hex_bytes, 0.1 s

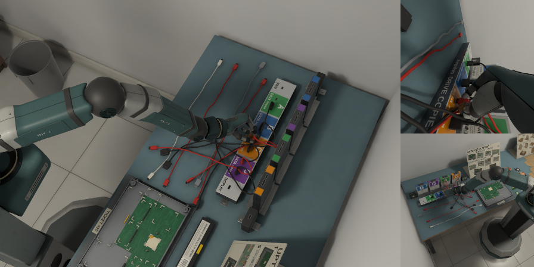R 73 1376 666, 58 76 -29, 60 -15 79, 2, tips 11 35 125, 16 58 126, 6 45 62. Base. Camera 1431, -7 89 45, 100 7 0

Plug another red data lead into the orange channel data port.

800800800800800800FFA800800800800800800800800800800800800
